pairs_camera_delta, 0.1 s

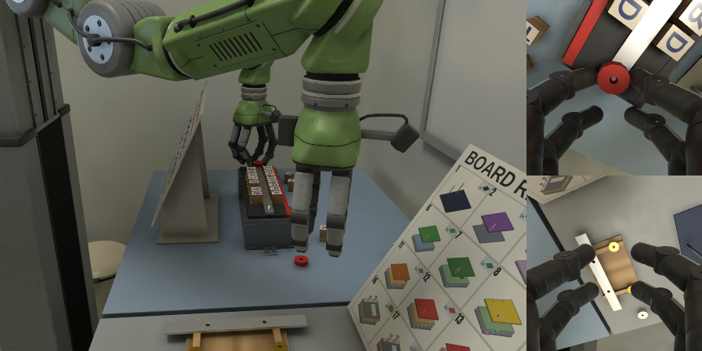R 66 67 509, -2 94 35, -24 34 -91, 28, tips 18 -22 147, 18 21 147, -18 22 147, -18 -22 147. L -25 -38 1073, -2 93 36, -78 20 -59, 23, tips 19 18 147, 18 -21 147, -18 -17 146, -18 17 146. Base. Camera 434, 2 -93 -36

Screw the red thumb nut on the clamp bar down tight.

R: position x=+0 y=+0 z=+0 grip=-1 thumb thumb_x=+0 thumb_y=+1 thumb_z=+0 index index_x=+0 index_y=+0 index_z=+0 middle middle_x=+0 middle_y=+0 middle_z=+0 ring ring_x=+0 ring_y=+0 ring_z=+0 | L: position x=+0 y=+0 z=+0 rotation rx=+0.0 ry=+0.0 rz=-0.2 grip=+2 thumb thumb_x=+0 thumb_y=+1 thumb_z=+0 index index_x=+0 index_y=-1 index_z=+0 middle middle_x=+0 middle_y=+4 middle_z=+0 ring ring_x=+0 ring_y=-4 ring_z=+0 | base forward=+0 left=+0 turn_left=+0.0
